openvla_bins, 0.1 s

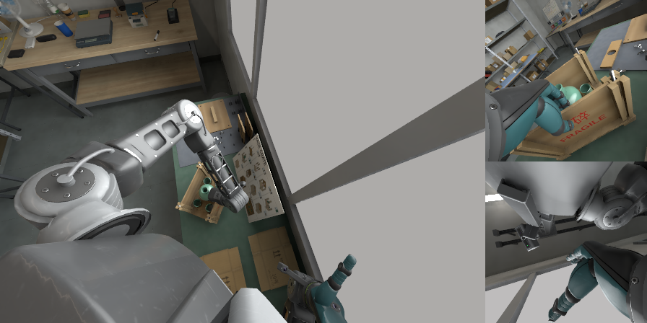R 181 207 249, 33 -83 -45, -31 35 -88, 96, tips 15 -12 123, 21 106 124, 4 106 125, -13 107 122. L -120 179 834, -2 36 93, 94 32 -11, 15, tips 14 -32 124, 24 -62 125, 7 -62 125, -10 -41 60. Base. Head 45 69. Camera 1013, 0 -36 -93

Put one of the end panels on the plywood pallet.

128 128 128 128 128 128 255 128 128 128 128 128 128 128 128 128 128 128 128 128 127 127 128 128 128 43 128 128 128 128 128 128 128 128 128 128 128 129 128 128 128 128 128
